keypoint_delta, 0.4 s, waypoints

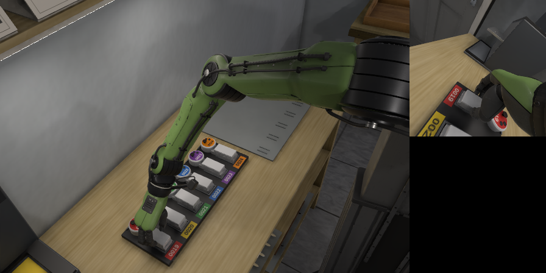R -179 870 510, -1 100 1, -55 0 -84, 27, tips 15 26 124, 24 68 125, 7 68 125, -10 42 56. Base. Camera 918, -4 70 72, 100 5 0

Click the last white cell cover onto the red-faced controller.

R503502501494500487510500512t505537484i498481494m498481492r500499501
